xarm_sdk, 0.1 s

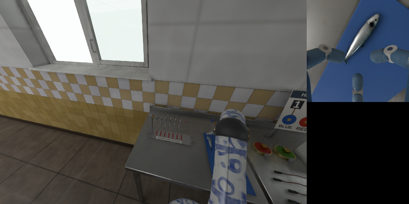R 597 -136 938, 1 12 -99, 3 -99 -12, 42, tips 0 -29 133, 25 14 132, -25 14 133. Base. Camera 26 174 1579, 81 21 -54, 25 -97 0
arm.set_servo_cartesian([596.6, -135.8, 937.9, -172.9, -0.8, 1.6])
arm.set_gripper_position(250)
arm.move_thumb(0.0, -29.1, 132.5)
arm.move_index(25.0, 14.3, 132.4)
arm.move_middle(-25.1, 14.3, 132.5)
base.move(0.0, 0.0, 0.0)

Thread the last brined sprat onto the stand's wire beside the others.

arm.set_servo_cartesian([597.3, -135.9, 928.6, -179.4, -0.1, -3.8])
arm.set_gripper_position(249)
arm.move_thumb(0.0, -28.4, 132.5)
arm.move_index(25.1, 14.3, 132.3)
arm.move_middle(-24.7, 14.8, 132.4)
